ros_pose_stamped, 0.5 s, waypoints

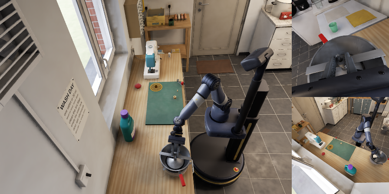R 411 489 165, 8 82 -57, 100 -9 0, 25. Base. Camera 374 1144 1371, 19 -69 -70, -98 -16 -10
pose: {position: {x: 0.4106, y: 0.4892, z: 0.1652}, orientation: {x: -0.655, y: -0.595, z: -0.344, w: 0.314}}
gripper: {position: 0.0251}
base: {forward: 0.0000, left: 0.0000, turn_left: 0.000}

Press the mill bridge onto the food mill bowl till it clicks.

pose: {position: {x: 0.4106, y: 0.4897, z: 0.1667}, orientation: {x: -0.654, y: -0.594, z: -0.346, w: 0.316}}
gripper: {position: 0.0453}
base: {forward: 0.0001, left: -0.0003, turn_left: 0.000}
